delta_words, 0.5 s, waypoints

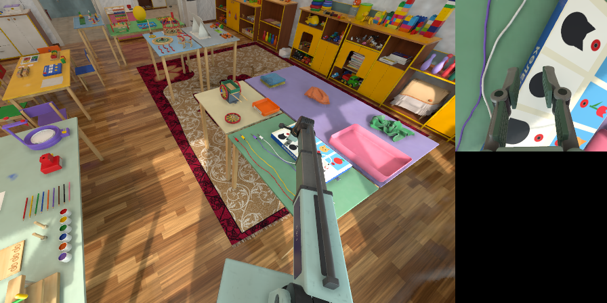R 381 829 811, -8 93 36, 46 -28 84, 28. Base. Camera 944, 0 75 66, 100 0 0

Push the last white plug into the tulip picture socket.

R left 93 down 26 away 89 tipaway 9 cw 21 tipleft 29 open 1 B500500500
